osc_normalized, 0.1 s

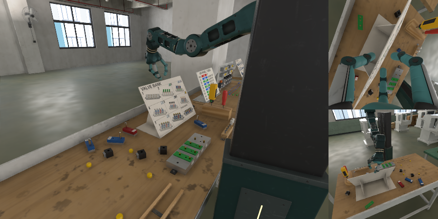R 361 541 299, 28 -26 -92, -26 -95 19, 44, tips 0 -30 153, 26 15 153, -26 15 153. Base. Camera -572 125 493, 85 36 -38, 39 -92 1

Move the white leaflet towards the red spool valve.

[0.014, -0.008, -0.032, 0.000, -0.001, 0.014, 0.41, 0.000, 0.000, 0.000, 0.000, 0.000, 0.000, 0.000, 0.000, 0.000, 0.000, 0.000, 0.000]
